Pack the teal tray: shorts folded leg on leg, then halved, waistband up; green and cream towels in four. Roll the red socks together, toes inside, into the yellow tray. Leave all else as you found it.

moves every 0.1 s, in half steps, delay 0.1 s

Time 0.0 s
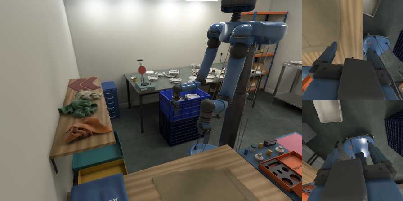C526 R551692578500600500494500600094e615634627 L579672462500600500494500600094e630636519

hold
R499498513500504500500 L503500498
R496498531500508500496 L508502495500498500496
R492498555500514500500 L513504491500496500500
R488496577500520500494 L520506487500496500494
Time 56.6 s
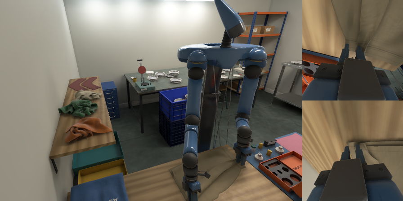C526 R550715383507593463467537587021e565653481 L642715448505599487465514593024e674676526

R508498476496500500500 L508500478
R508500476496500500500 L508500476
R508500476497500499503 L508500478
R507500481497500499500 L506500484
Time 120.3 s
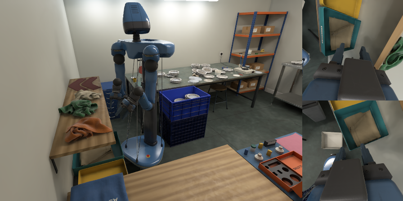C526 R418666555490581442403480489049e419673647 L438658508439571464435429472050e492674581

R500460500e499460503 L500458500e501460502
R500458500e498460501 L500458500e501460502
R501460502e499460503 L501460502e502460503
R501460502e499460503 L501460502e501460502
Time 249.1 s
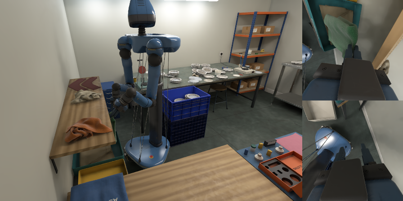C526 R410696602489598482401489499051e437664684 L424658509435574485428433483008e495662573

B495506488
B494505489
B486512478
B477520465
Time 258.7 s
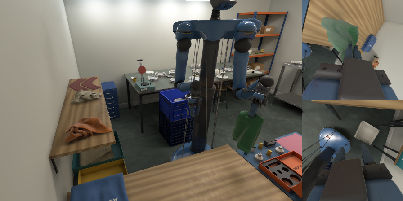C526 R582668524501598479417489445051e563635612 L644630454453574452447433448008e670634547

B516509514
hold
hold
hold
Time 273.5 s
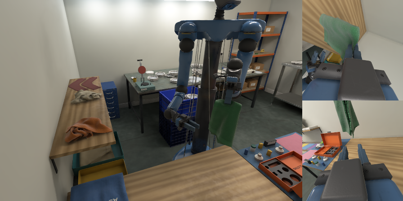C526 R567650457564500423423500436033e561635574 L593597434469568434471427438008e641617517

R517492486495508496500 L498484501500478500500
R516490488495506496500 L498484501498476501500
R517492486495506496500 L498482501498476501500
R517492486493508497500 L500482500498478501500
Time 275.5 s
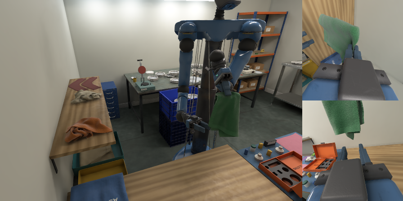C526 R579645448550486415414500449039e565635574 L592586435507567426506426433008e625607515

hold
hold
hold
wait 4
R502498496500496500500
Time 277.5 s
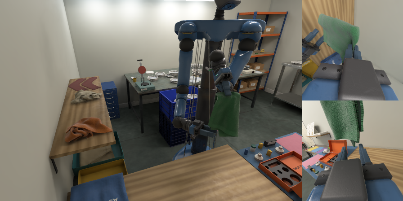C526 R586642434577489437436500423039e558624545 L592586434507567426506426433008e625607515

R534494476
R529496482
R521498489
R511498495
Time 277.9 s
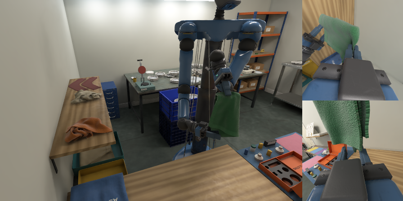C526 R593641428577489437436500423039e560621540 L592586435507567426506426433008e625607515

hold
hold
hold
hold
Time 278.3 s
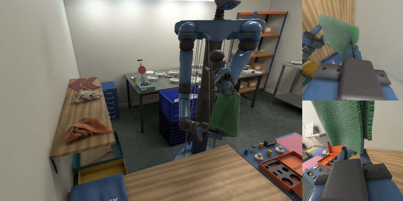C526 R594641427577489437436500423039e561621539 L592586434507567426506426433008e625607515

hold
hold
R500500500500500500461
hold
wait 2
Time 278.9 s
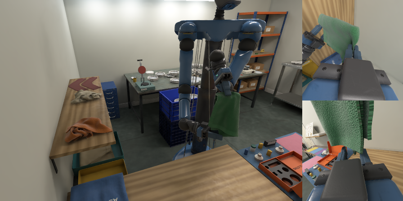C526 R594641427577489437436500423039e560621539 L592586434507567426506426433008e625607515

hold
hold
hold
hold
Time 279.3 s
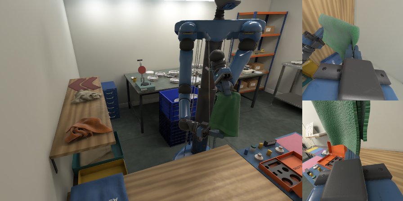C526 R594641427577489437436500423003e560621539 L592586434507567426506426433008e625607515

hold
hold
hold
hold
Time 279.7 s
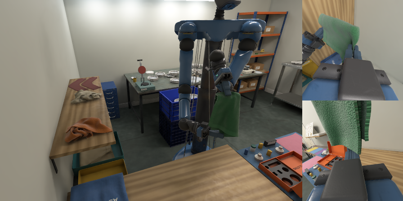C526 R594641427577489437436500423003e560621539 L592586434507567426506426433008e625607515

hold
hold
hold
R497492502500502507500 L507502500
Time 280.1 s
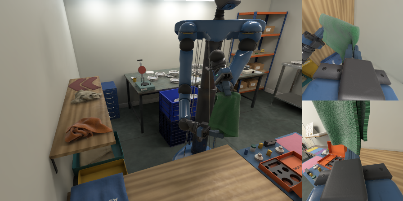C526 R594641427577489437436500423003e560621539 L592586434507567426506426433008e625607515

R493486504499506513500 L514504500
R490478506496510519500 L523506502498498501500
R488472510495512525500 L529508505
R486470511494514528500 L533508503497500499500
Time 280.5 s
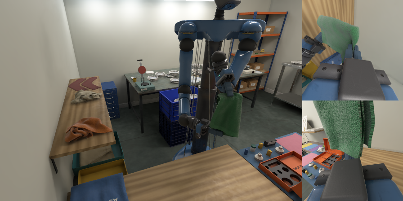C526 R592637428574497433433491427003e561624544 L595587434507566426507425434008e627608516

R487470509494514528500 L532508501497500499500
R487468509494514528500 L532508501497500499500
R484468508494514528500 L532510501497500499500
R484470508494514528500 L532510501
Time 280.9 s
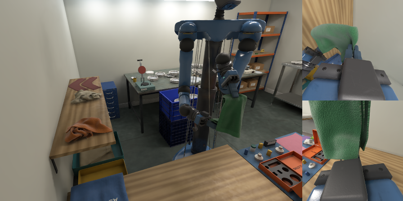C526 R589630430566509425429472435003e562628553 L602589435507565424506424435008e631612517

R485470510494514528500 L532510501498498501500
R485468510494514528500 L530508502496498500500
R484468508494514528500 L532508501
R482468509494514528500 L532508501
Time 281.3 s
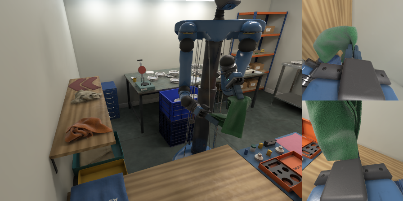C526 R585624432554518418431455444003e564630557 L609592435508563423506423437008e636616519

R483468511494514528500 L532510501497500499500
R485468510494514528500 L532510501
R484468508495514525500 L530508502
R485474507497510521500 L524506501498498501500
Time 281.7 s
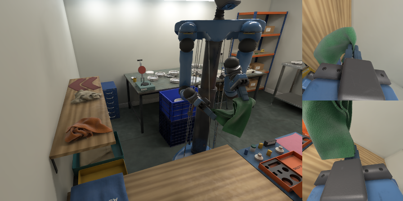C526 R581617434541524412436438454003e565631560 L616594435508563422506422438008e641620521

R492482505496508517500 L517504501
R495490503 L508502502497500499500
hold
hold
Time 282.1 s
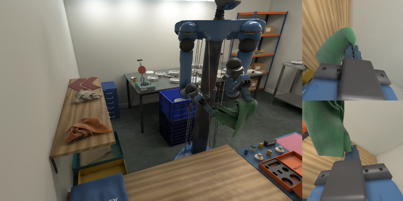C526 R579613435534526410440432458003e566632561 L619595436508561422506421439008e643621522

hold
hold
hold
hold
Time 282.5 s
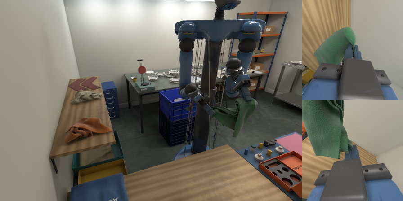C526 R579614435534526410440432458003e566632561 L619595436508561421506421439008e643621522

hold
hold
hold
L500500500500500500534
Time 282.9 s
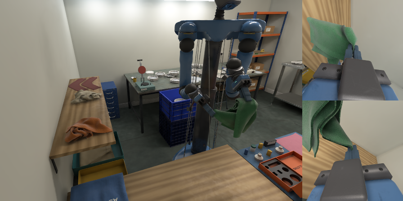C526 R579614435534526410440432458003e566632561 L619595436508561422506421439008e643621522

hold
hold
hold
hold
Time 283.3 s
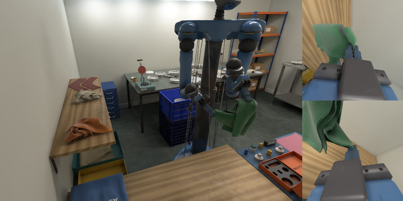C526 R579614435534526410440432458003e566632561 L619595436508562422506421439012e643621522

hold
hold
hold
R500498500
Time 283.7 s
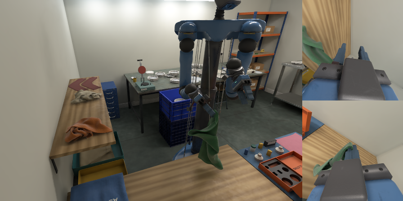C526 R579614435534526410440432458003e566632561 L619595436508561422506421439042e643621522

hold
hold
hold
hold
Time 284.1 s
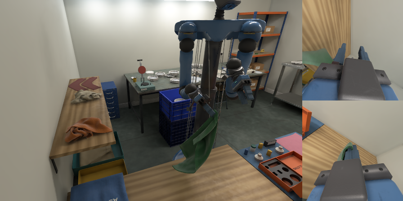C526 R579614435534526410440432458003e566632561 L619595436508561422506421439042e643621522

L501498502
hold
hold
hold
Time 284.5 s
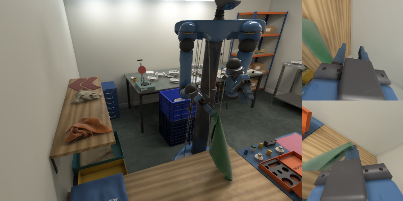C526 R579614435534526410440432458003e566632561 L619595436508561422506421439042e643621522

hold
hold
hold
hold
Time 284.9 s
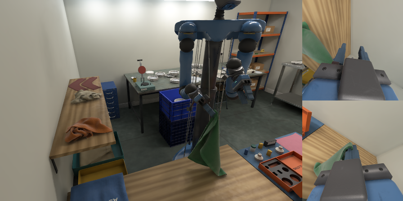C526 R579614435534526410440432458003e566632561 L619595436508561422506421439042e643621522

hold
hold
hold
hold
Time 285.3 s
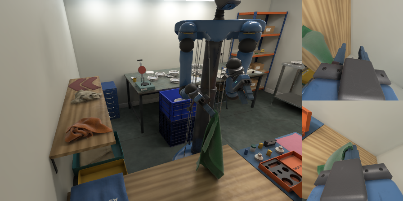C526 R579614435534526410440432458003e566632561 L619595436508561422506421439042e643621522

hold
R494494499500500504500 L509502503498506497500
R489488498501502509500 L518506505497514492500
R483480496501504513500 L527512509496520486500
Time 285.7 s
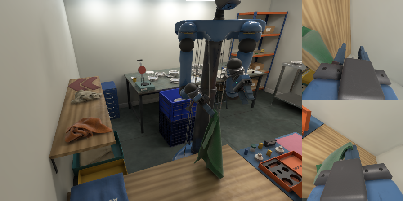C526 R578613435533527410442431458003e566631560 L621595436506561421502421439042e644622523

R480474494502504518500 L533514510494526483500
R480472494502506518500 L535518511493528481500
R480474494502506518500 L535518511491528482500
R480474494502504518500 L533520510491528482500
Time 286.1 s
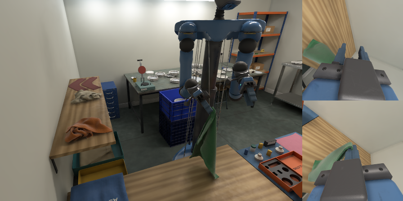C526 R574608433526532409449424459003e565630556 L627599438498557418480419445042e652627529

R478474495502504518500 L530520509493528481500
R480474494502506518500 L527520509493528481500
R481474496503506519500 L527522509493528481500
R483474496503504519500 L526524507493526481500
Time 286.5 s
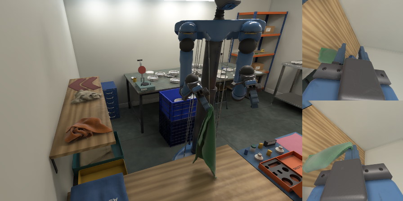C526 R569602432518536409458419459003e565628551 L634603440488553416457421457042e661632537

R485476495502504518500 L525524505493526481500
R486474497502506518500 L521526503493528481500
R486474497502506518500 L518526503493528481500
R489474498502504518500 L514526503493528481500
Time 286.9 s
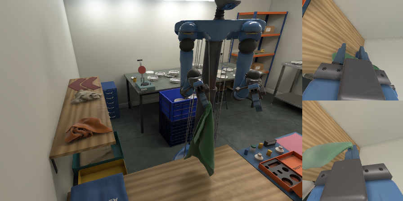C526 R566597431509540409468414459003e565625546 L639609441478550417438426472042e667634545

R492476498502504518500 L511528502493528481500
R492476498502504518500 L507528500493528481500
R494476499504504517500 L506528498493528481500
R497476499501504513500 L502528496489528483500
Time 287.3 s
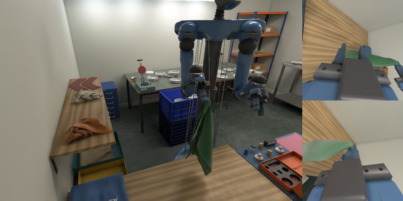C526 R564591431501542409479411459003e566623542 L641615441467550420424435491042e670635550

R498476501501504509500 L500528496485526488500
R498476501502502506500 L500530496484526489500
R500474500503502505500 L498530494481528489500
R500476500 L498532494481528489500
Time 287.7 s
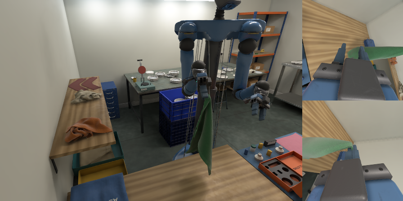C526 R563586430496543410484411458003e567620538 L641622440455545423418444515042e672636554

R500478500500502504500 L498532494481528489500
R500478500502502506500 L497534492482528490500
R502476499 L499534491482526490500
R503476498502500503500 L499536491481526489500
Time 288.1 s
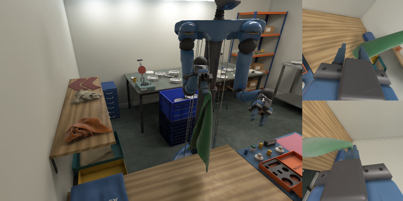C526 R563581430493544411486411457003e568617534 L641629438442538428420454539042e673636555

R504478500503502505500 L499536491481528489500
R504478500502502506500 L499538491481528489500
R504478500 L499540491481528489500
R503478501502502503500 L499540491482528490500
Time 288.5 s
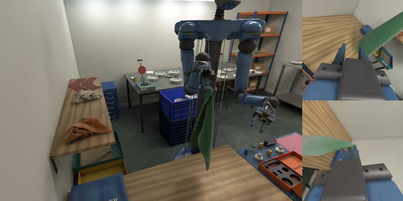C526 R564576430491545411488411456003e569614530 L641638436431534436428468561042e674636552

R504478500503502505500 L500540488482526490500
R506478498502502506500 L498544489481526489500
R507478500 L498544489481528489500
R508480502502500503500 L497544488481528489500
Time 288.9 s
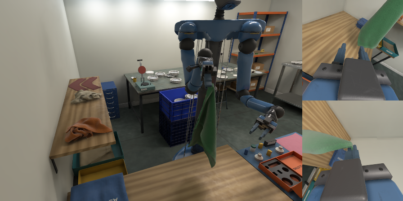C526 R565572430488546412490411455003e571611526 L640648434421531447441484579042e675635545

R507480500503502505500 L497544488481526489500
R507484500 L498536489485520491500
R507488500499500503500 L500526493490514495500
R504492502 L499512498495508496500
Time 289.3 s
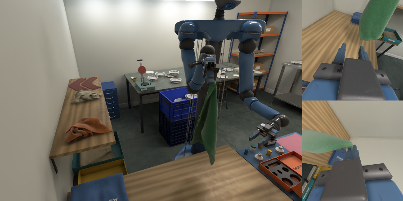C526 R567568430486547413492412453003e572608524 L640656431415530458455498589042e677632536

hold
hold
R498498501
L500500500
